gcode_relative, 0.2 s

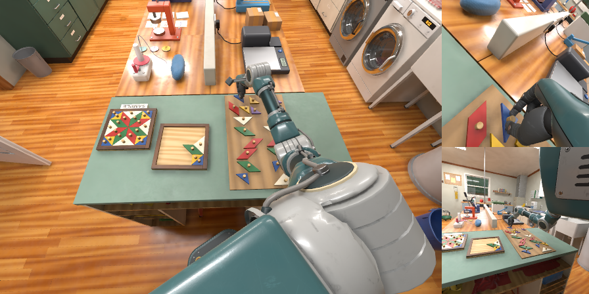R 608 -454 69, 0 -1 -100, 96 -28 0, 1, tips 15 35 124, 16 57 125, 7 43 69, -10 41 61, -22 40 56. Base. Head -32 60. Camera 110 -40 695, 42 -26 -87, -52 -85 0

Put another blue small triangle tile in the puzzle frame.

G91 G1 X-7.8 Y39.7 Z0.3 A0.2 B0.3 C-0.6 S0.0
